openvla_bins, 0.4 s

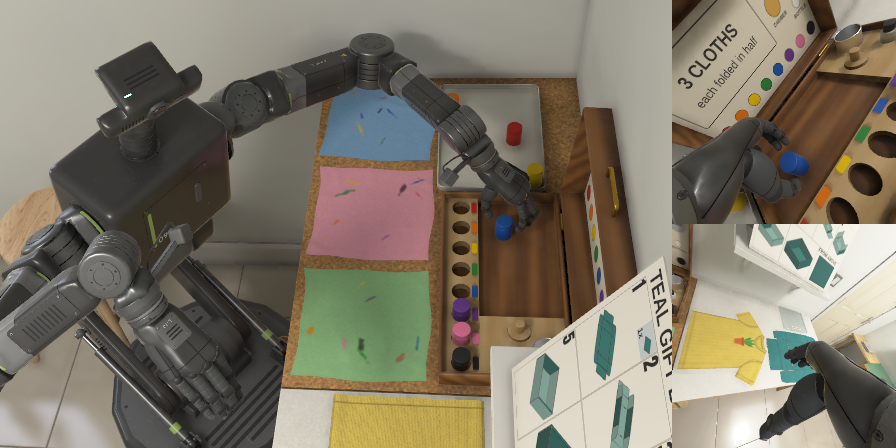R -184 213 1240, 8 63 77, 77 45 -45, 96, tips 15 -12 123, 21 106 124, 4 106 125, -13 107 122, -28 104 102. L 338 -11 1767, 9 64 77, -87 -33 37, 52, tips 14 -13 125, 24 -80 126, 6 -81 126, -10 -40 66, -21 -39 59. Base. Camera 1433, -8 -64 -77

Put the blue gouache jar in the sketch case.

128 128 128 128 128 128 255 128 128 128 128 128 128 128 128 128 128 128 128 128 128 128 129 132 133 128 128 128 139 128 128 128 128 128 128 128 128 128 128 128 128 128 128 128 128 128 128
